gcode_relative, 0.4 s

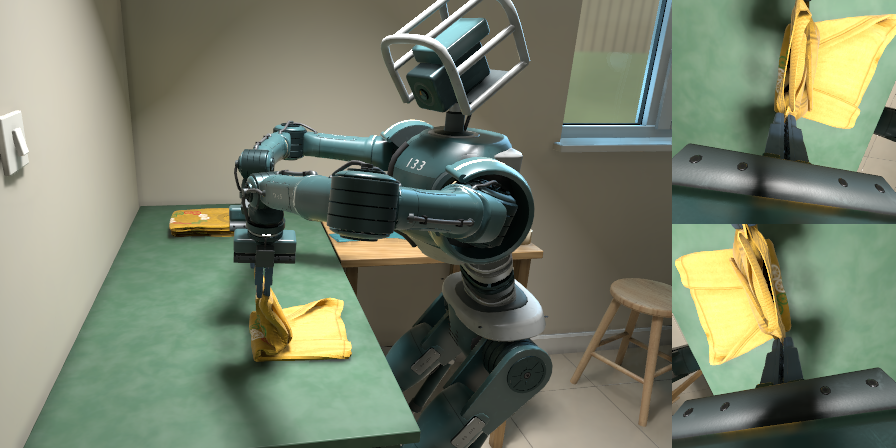R 428 -37 144, 2 14 -99, 100 3 3, 2. L 416 102 145, 4 -14 -99, -100 2 -4, 3. Base. Camera 436 1079 616, -15 -93 -33, -99 15 3

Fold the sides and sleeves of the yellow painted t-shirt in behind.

T1 G91 G1 X24.2 Y-0.3 Z4.1 A-0.2 B-2.0 C-0.5 S2.7
T2 G91 G1 X23.0 Y-0.5 Z4.7 A0.2 B-2.0 C0.0 S3.5
